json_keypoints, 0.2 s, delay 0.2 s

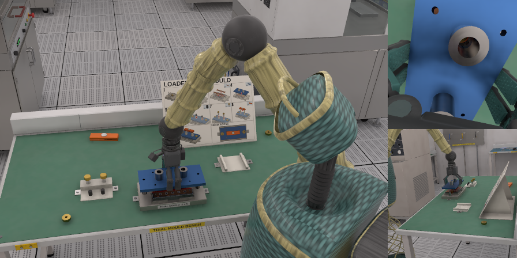R 644 -106 86, 0 0 -100, 81 -58 0, 110. Base. Camera -223 731 1122, 56 -61 -56, -73 -69 3
{"arm": {"points": [644.0, -106.1, 206.1, 591.2, -68.4, 86.1, 696.8, -144.1, 86.2]}, "base": [0.0, 0.0, 0.000]}

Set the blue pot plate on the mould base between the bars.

{"arm": {"points": [644.9, -107.5, 204.7, 596.1, -72.6, 84.6, 693.7, -142.6, 84.7]}, "base": [0.1, 0.0, 0.000]}
